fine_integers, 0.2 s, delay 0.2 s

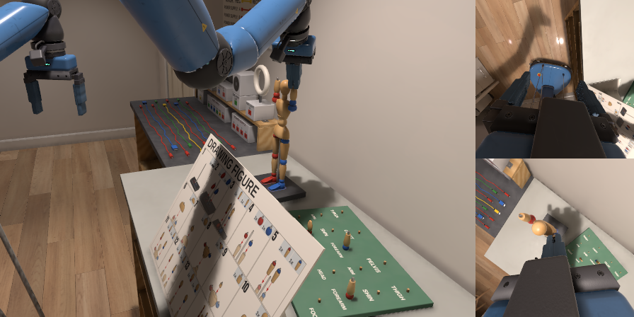R 616 -550 1120, 40 -14 -91, -34 -94 0, 4. L 512 14 1061, 0 0 -100, 0 -100 0, 94. Base. Camera -329 -408 1325, 91 0 -41, 1 -100 3
61620,-55042,111967,29515,-5093,6541,402,51165,1366,106147,31406,5,24,9400,0,0,0

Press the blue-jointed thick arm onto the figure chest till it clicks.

61638,-55062,110948,29565,-5100,6475,0,51212,1321,106115,31409,4,17,9400,14,7,4
